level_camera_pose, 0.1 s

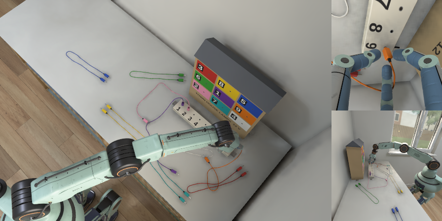R 289 1219 347, 33 94 11, 77 -33 54, 23, tips 0 -19 147, 17 10 146, -17 10 146. Base. Camera 1284, 1 92 38, 100 -1 0
R572805337533594511577467554023t500500500i500500500m500500500 B500500500

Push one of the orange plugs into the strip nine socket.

R572804337529596507579472555022t500501500
